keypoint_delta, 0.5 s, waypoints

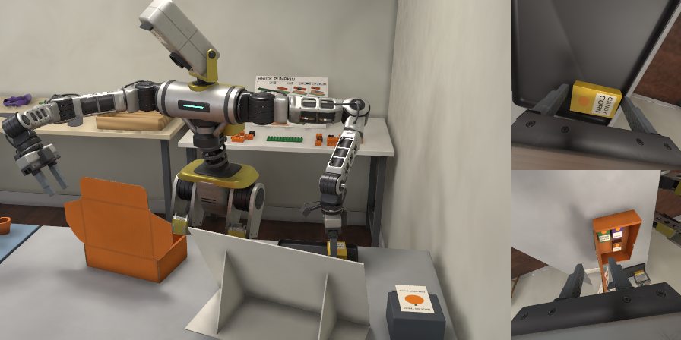R -568 606 1422, 51 84 -20, 35 1 94, 45. L 235 820 1462, 6 100 0, 6 0 100, 96. Base. Camera 853, 0 36 93, 100 0 0

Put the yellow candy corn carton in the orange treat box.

R500500500 L498471500500500478501500523
